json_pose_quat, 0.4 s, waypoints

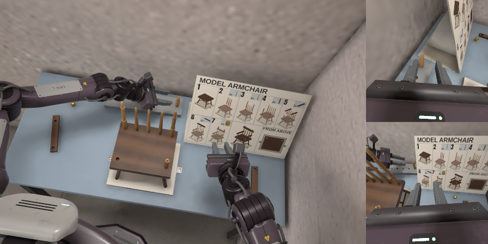R 504 -217 315, 73 35 -59, 43 -90 0, 26. L 687 32 135, 51 -66 -55, -79 -61 0, 36. Base. Camera 99 -167 1191, 44 9 -89, 39 -91 10
{"right": {"position": [0.504, -0.217, 0.315], "rotation": [0.100, -0.870, -0.198, -0.441], "gripper": 0.026}, "left": {"position": [0.687, 0.032, 0.135], "rotation": [0.209, 0.790, -0.390, 0.424], "gripper": 0.036}, "base": [0.000, 0.000, 0.000]}

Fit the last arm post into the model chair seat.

{"left": {"position": [0.704, 0.030, 0.088], "rotation": [0.208, 0.790, -0.389, 0.425]}}
